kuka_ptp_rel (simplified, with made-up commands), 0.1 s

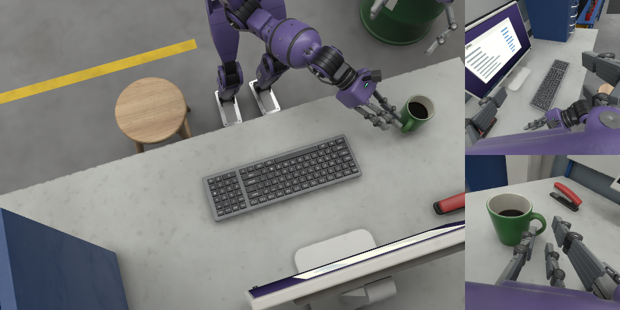R joints 29 -17 -19 98 4 -49 161, 581 219 81, 70 58 -42, 64 -77 0, 24. L joints 43 66 13 125 -80 71 -4, 508 150 423, 46 -76 -46, -84 -54 4, 128. Torso joints 496. Camera 914 -338 1240, -30 8 -95, 30 95 -1

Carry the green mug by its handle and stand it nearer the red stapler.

R: PTP_REL {A1 -2.38, A2 0.69, A3 -1.02, A4 4.61, A5 0.08, A6 -2.50, A7 -0.16}
L: PTP_REL {A1 -0.01, A2 0.02, A3 0.07, A4 -0.03, A5 0.05, A6 0.02, A7 -0.04}
